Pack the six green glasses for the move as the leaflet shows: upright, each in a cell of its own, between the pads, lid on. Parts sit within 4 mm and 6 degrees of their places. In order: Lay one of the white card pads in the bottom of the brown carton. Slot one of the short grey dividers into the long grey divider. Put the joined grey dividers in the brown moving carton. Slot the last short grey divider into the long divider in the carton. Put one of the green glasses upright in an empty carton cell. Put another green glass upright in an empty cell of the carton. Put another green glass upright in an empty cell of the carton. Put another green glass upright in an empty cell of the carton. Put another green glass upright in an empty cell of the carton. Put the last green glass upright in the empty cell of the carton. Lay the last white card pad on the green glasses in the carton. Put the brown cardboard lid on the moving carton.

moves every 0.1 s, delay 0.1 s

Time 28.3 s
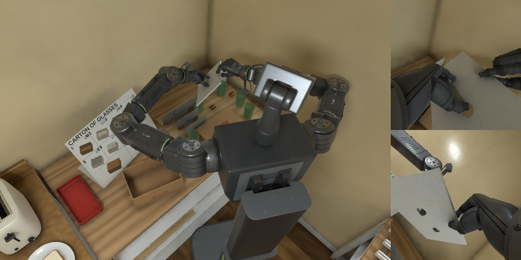C554 R530717491448574543432433531000t513531604i514544605m505538553r491536547l482536543e643711455 L519729490586546477490472404034t513493605i512430605m505463558r492467552l483467547e441713412

Lr500500498l500500498
hold
Lm500500498r500500498l500500498
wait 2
L501500498t500482498m500499498r500499499l500499499
hold
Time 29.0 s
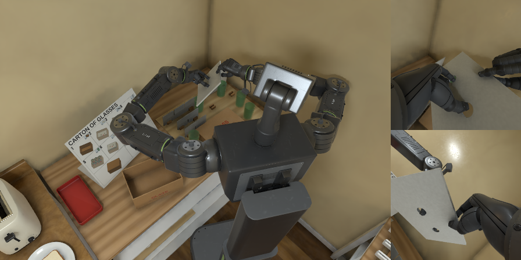C554 R530717491448574543432433531000t513532604i514544605m505538553r491536547l482536543e643711455 L519729490586546477490472404034t513493605i512430605m505463554r492467549l482467544e441713412

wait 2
Rt503515494i503486494 Lr500499499l500499499
Rt501505498i501495498
Rt500499500i500501500
Rt500499500i500501500
Rt500499500i500502500 Lr499499499
Rt500498500i499502500
